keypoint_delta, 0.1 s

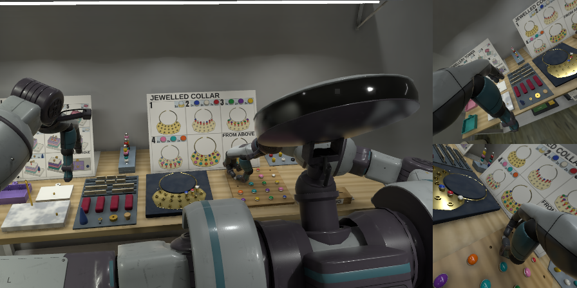R 87 783 1197, -5 100 5, -67 -7 74, 0, tips 24 43 133, 28 69 136, 9 54 88. L -380 544 902, 0 100 0, 18 0 -98, 119, tips 21 14 152, 30 -130 154, 6 -130 154. Base. Camera 795, 1 47 88, 100 -2 0

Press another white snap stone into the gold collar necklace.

R500500500t501505498i501495498m500500496 L500500500 B500500500
